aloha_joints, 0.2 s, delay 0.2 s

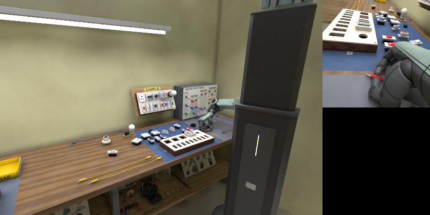R joints -61 17 60 42 -93 -75, 143 417 -2, -28 -30 -91, -77 63 3, 0, tips 23 41 128, 25 66 131, 8 52 82, -13 49 73. Torso joints 766. Base. Camera -1071 -144 551, 74 62 -26, 65 -76 0
[-1.065, 0.303, 1.053, 0.740, -1.628, -1.312, 0.00, 0.023, 0.041, 0.128, 0.025, 0.066, 0.131, 0.008, 0.052, 0.082, -0.013, 0.049, 0.073, 0.766, 0.000, 0.000, 0.000]

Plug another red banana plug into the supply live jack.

[-1.061, 0.273, 1.141, 0.746, -1.629, -1.232, 0.00, 0.023, 0.047, 0.126, 0.026, 0.060, 0.127, 0.008, 0.052, 0.078, -0.013, 0.051, 0.069, 0.766, 0.000, 0.000, 0.000]
